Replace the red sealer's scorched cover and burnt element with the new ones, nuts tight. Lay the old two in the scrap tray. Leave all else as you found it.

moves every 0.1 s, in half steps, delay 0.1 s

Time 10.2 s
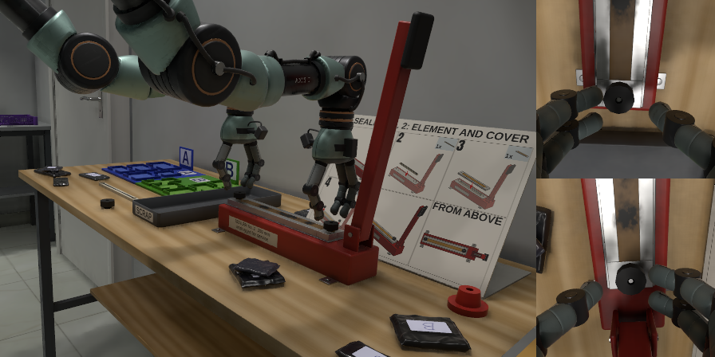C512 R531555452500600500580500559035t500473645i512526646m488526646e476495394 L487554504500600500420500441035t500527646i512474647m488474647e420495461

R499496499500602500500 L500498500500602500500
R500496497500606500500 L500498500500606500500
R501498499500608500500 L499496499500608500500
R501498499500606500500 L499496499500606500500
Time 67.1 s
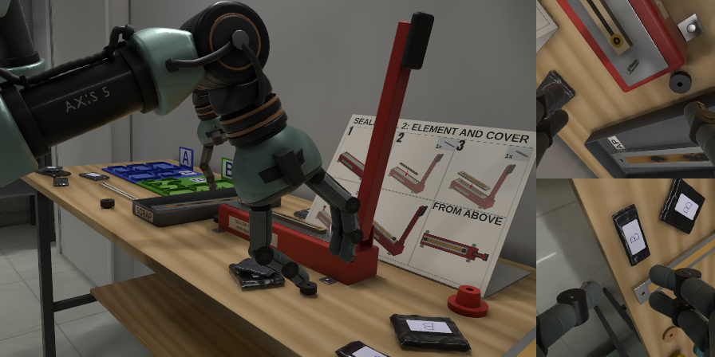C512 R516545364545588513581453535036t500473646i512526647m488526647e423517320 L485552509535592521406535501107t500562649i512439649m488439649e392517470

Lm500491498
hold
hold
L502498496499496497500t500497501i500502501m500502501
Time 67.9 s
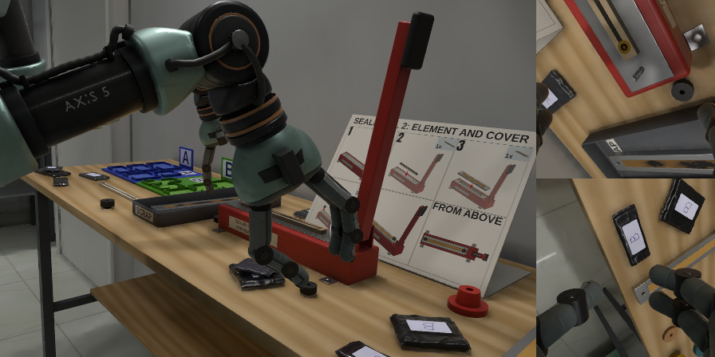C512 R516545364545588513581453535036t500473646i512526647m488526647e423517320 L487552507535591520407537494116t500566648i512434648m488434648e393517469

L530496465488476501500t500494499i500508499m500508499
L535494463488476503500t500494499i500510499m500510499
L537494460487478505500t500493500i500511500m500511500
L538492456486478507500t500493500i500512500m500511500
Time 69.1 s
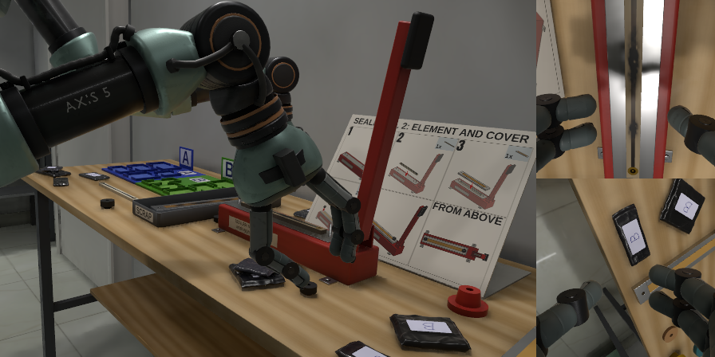C512 R516545364545588513581453535036t500473646i512526647m488526647e423517320 L510555480506600503421506440049t500539639i512473631m488473631e430506454

L502510490494494508500t500490493m500503500
L500504496t500493497
L498500499500498500500t500494499
Lt500495500
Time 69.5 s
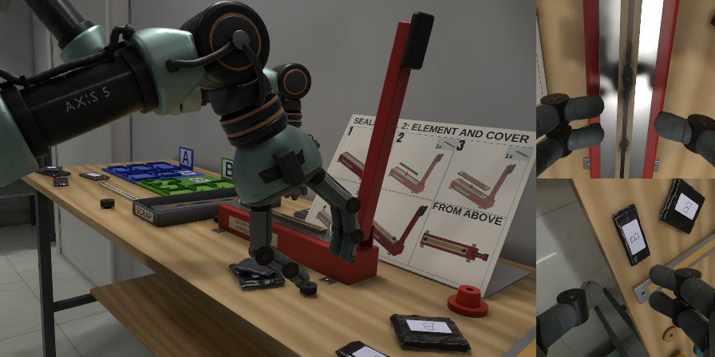C512 R516545364545588513581453535036t500473646i512526647m488526647e423517320 L511557478500600500423500436033t500527630i512477631m488478631e435502455

L497498501500500500500t500496500
hold
hold
hold
hold
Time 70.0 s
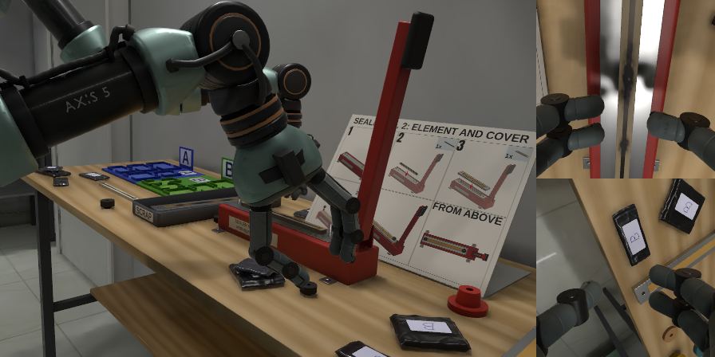C512 R516545364545588513581453535036t500473646i512526647m488526647e423517320 L511557478500600500424500436029t500524630i512477631m488478631e435502455

hold
L497498501
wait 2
L497510501
L496524500
L496534500
L497538501t500497500i500505500m500505500
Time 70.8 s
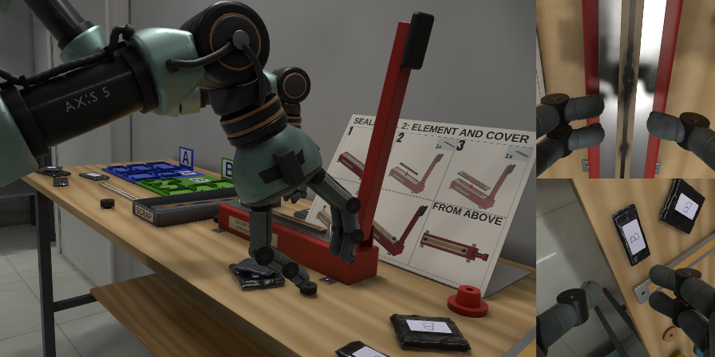C512 R516545364545588513581453535036t500473646i512526647m488526647e423517320 L511561478500600500423500436029t500524630i512477631m488478631e435503455

L498534499t500496500
L498526499i500505500m500505500
L498512499t500496500i500506500m500505500
Li500505500m500505500
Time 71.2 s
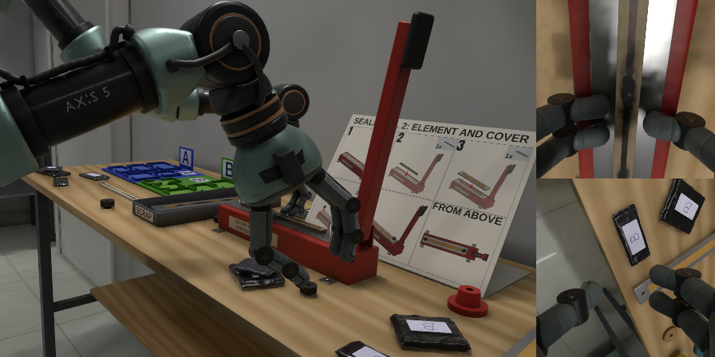C512 R516545364545588513581453535036t500473646i512526647m488526647e423517320 L511568479500600500423500436020t500520630i512482631m488483631e435502456

Lt500497500i500505500m500505500
Lt500497500i500505500m500505500
Lt500501500i500505500m500502500
Lt500499499i500501499m500501499
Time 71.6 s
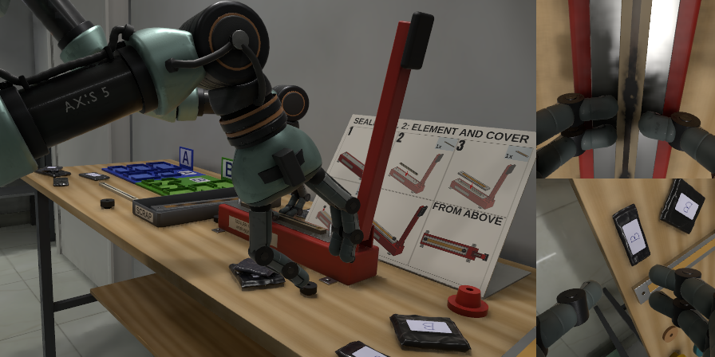C512 R516545364545588513581453535036t500473646i512526647m488526647e423517320 L511568479500600500423500436013t500518630i512488631m488487631e435502456

Lt500495497i500503498m500504498
Lt500491495i500505496m500506496
Li500506497
Lt500491496i500507497m500507497
hold
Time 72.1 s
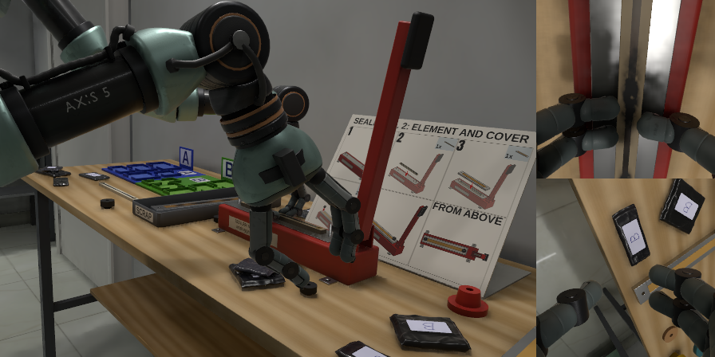C512 R516545364545588513581453535036t500473646i512526647m488526647e423517320 L511568479500600500423500436011t500516628i512488629m488488629e435502456

L498492499
L498482499
L498468499
L497462501
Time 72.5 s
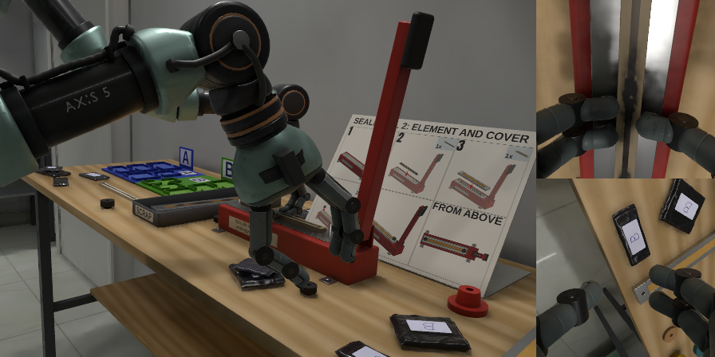C512 R516545364545588513581453535036t500473646i512526647m488526647e423517320 L511566478500600500423500436011t500516629i512488630m488488630e435502456

L497464501
L497472501
L498484499
hold
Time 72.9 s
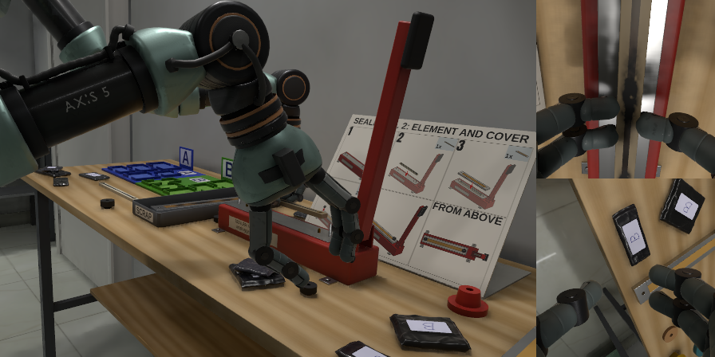C512 R516545364545588513581453535036t500473646i512526647m488526647e423517320 L511559479500600500424500436011t500516629i512488630m488488630e435503455

hold
hold
L496496503501504498500
L492494507503508495500
L487490514506514492500
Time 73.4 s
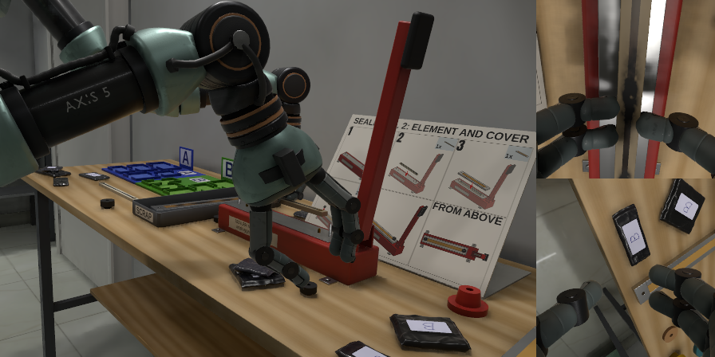C512 R516545364545588513581453535036t500473646i512526647m488526647e423517320 L511559479501600500422501437011t500516629i512488630m488488630e434503455

L483488518508520488500
L477486525510528487500
L472486531510532487500
L470488535511532490500
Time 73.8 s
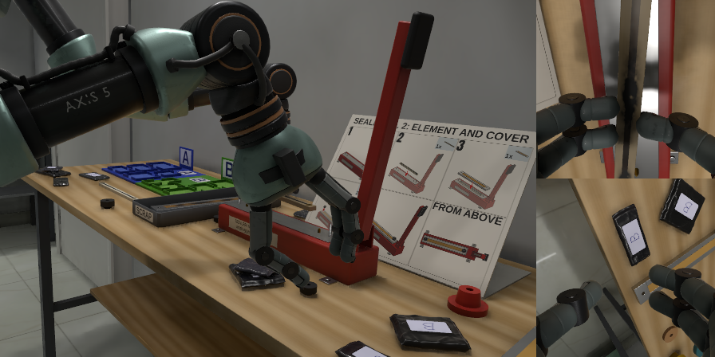C512 R516545364545588513581453535036t500473646i512526647m488526647e423517320 L507557483510599506413511452011t500516629i512488630m488488630e426509454

L467490538511534492500
L463492540511534492500
L460492543511534494500
L460494543511534496500
